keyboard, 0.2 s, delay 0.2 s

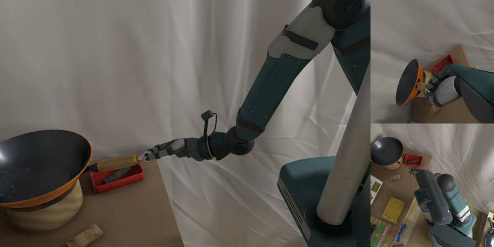R -89 465 591, -91 8 -41, -32 51 80, 7, tips 16 37 124, 23 58 124, 7 59 125. Base. Camera 1468, 0 52 85, 100 -1 0

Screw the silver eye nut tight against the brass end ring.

> a1 s2 k21 e7 j2 x1 thumb 0 0 1
